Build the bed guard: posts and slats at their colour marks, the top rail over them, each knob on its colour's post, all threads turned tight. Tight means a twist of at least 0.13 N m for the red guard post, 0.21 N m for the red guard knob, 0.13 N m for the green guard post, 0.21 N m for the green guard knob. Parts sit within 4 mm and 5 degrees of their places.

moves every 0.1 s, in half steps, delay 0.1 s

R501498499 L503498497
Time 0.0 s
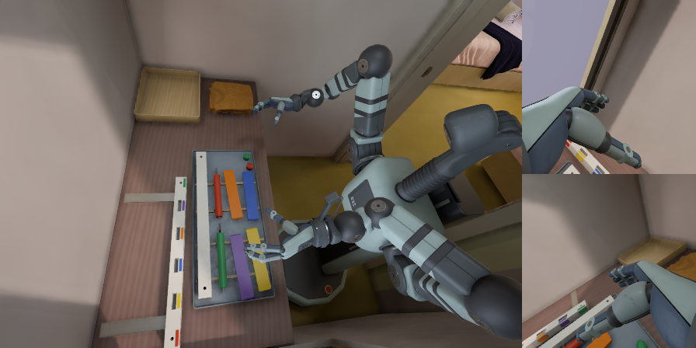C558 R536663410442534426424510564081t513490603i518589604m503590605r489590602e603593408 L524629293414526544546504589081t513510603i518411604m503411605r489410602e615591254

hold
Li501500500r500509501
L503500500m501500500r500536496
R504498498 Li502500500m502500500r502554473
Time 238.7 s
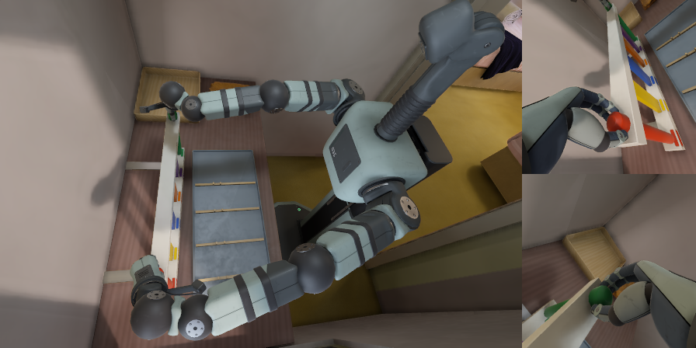C558 R454671404500600500474500597024t512520604i520557605m505556605r491536547e534618386 L467669274500600501556501417024t513480604i521444606m504444605r492464547e550620271

hold
hold
hold
R507496504
R509496505
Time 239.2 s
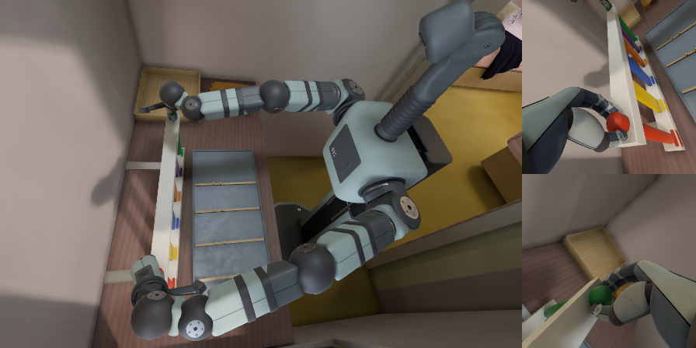C558 R454672404500600500474500596024t512520604i520557605m505556605r491536547e534618386 L467669274500600501556501417024t512480604i520444606m505443605r492463547e550619271

hold
hold
L509498503500500500500
hold
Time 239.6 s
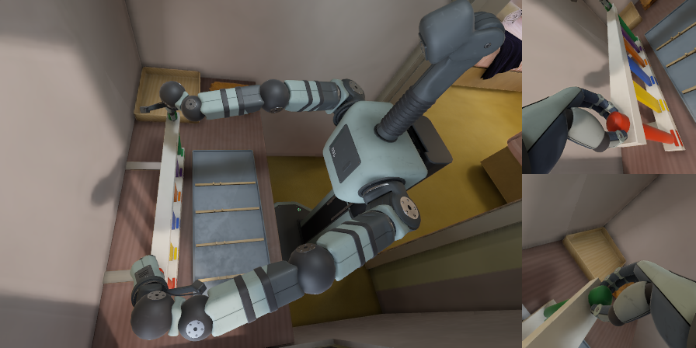C558 R454671404500600500473500596024t512520604i520557605m505556605r491536547e534618386 L467669274500600501556501417024t512480604i520444606m505443605r492463547e550619271

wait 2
Rt503519495 Lt501484496
Rt501509498i499496499m500496499 L506498503499496499500t500492498i499506498m500504499
R506496505499498501500t499500500i500501500m500500501 Lt500501500i500500501m500500501
R506496505499496501500t499500500m500501500 L506496503499494499500i500499500m500499500
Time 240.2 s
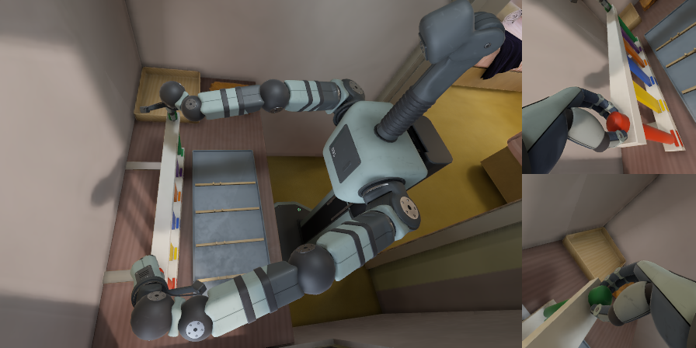C558 R454671404500600500474500596024t513520604i520557605m505556605r491536547e534617386 L467669274500600501556501417025t512480604i520443606m505443605r492463547e550620271

R507496504500496500500t499500500i500501500 L507498504500494500500t500501500
R507498501500496500500t500501499i500501500m500502499 L507498504t500501500i499500499m500500499
R506498503500492500500t500500499i500502500m500502500 L504498504500492500500t500502500i499500499m500499499
R506498505500474500500t500496499i500505500m500506500r500500501 L504498504500474500500t500505500i499495499m500495499r500500501
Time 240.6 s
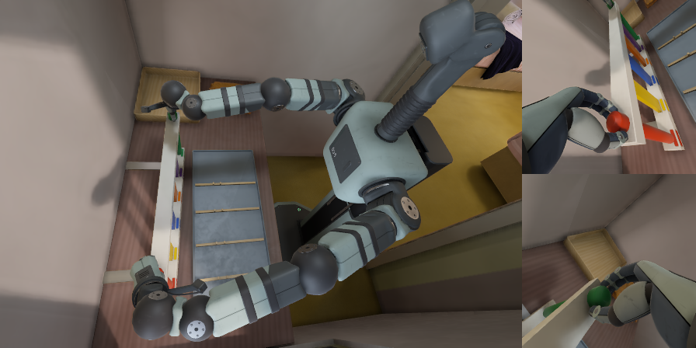C558 R454671404500600500471500596028t512517605i520558605m505557605r491536547e534616387 L468669274500600501558501419029t512482604i520441606m506441606r492463547e551618271

R505498507500452500500t500493500i500507500m500508500r500499504 L505496507500452500500t500506500i500491499m500492499r500501504
R507498507500426500500 L507494507500426500500t500504500i500493500m500494500r500503505
R506498503499404501500t500498501r500499504e522404586 L507496507499406499500i500497500r500502506e522402544
R504498501497392500500r501499504 L507496504497396500500i500501500
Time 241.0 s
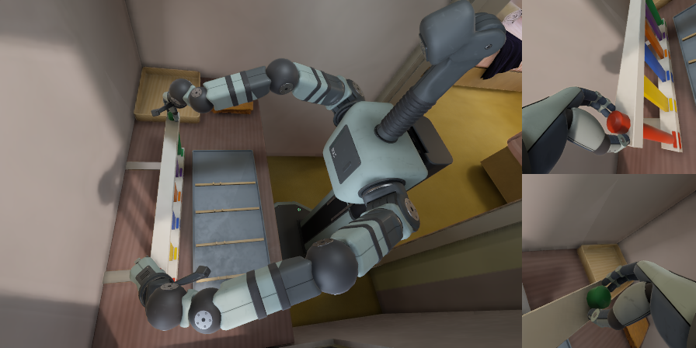C558 R454671404500600500442500581041t512512604i520565605m505565605r491535550e538600393 L467669274500600502581501442041t512487604i520433605m506434605r492465550e555603272

R501500501497388500500r501499504 L503498503497390500500r500500503
R500502500499386501500t500501500 L500500500500388500500
R500502500500384500500 L500502500500386500500
R501502501500384500500 L500500500500386500500r500500501
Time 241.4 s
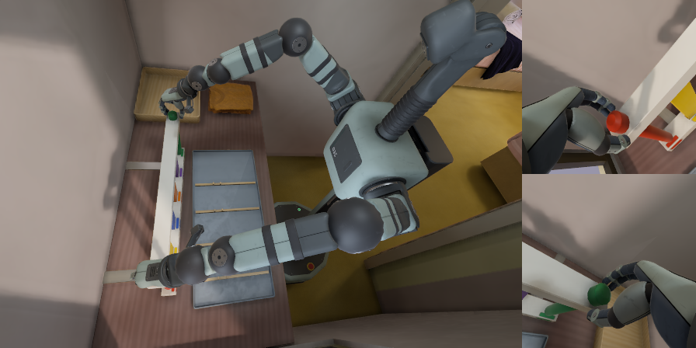C558 R455670404500600499401500515042t512512605i520566605m505566605r492534555e542587413 L468669274500600501599499516041t512487604i520434605m506433605r492466555e557589285

R503500503500384500500 L501500501500388500500
R502500504499388501500 L501500501500390500500
R501502501500392500500 L503504503500392500500e440606589
R503504503503404500500 L503504503500404500500e446628578
